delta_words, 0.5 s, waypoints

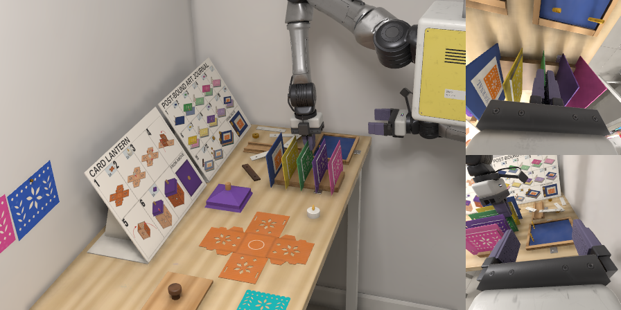R 405 986 2005, -93 6 36, 37 0 93, 94. L 184 1021 1933, 11 99 -4, 93 -12 -34, 4. Base. Camera 1937, -3 47 88, 100 6 0

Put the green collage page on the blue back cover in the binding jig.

R right 0 L right 35 up 127 away 127 tipnear 1 cw 1 tipright 6 close 4 B500500500
